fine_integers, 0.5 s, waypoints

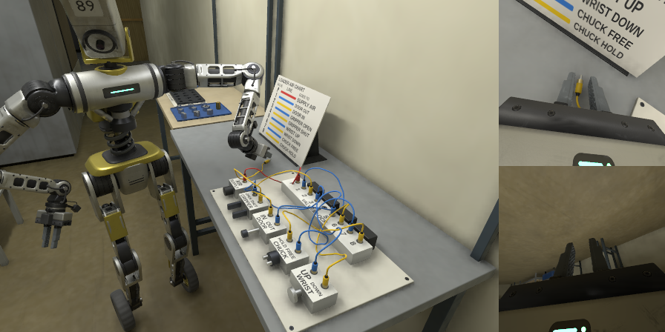R 44 -346 705, 38 -44 -81, 76 65 0, 26. L 313 464 926, -15 80 -59, 98 19 0, 24. Base. Camera 1138 -289 1491, -68 55 -49, 63 78 0
4450,-34647,70476,10626,23249,-3381,2557,31338,46372,92589,-14690,-17797,-7543,2402,0,0,0

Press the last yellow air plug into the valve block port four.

4457,-34638,70472,10627,23251,-3382,2557,31335,46567,89322,-14937,-17639,-7653,2402,0,-1,-1
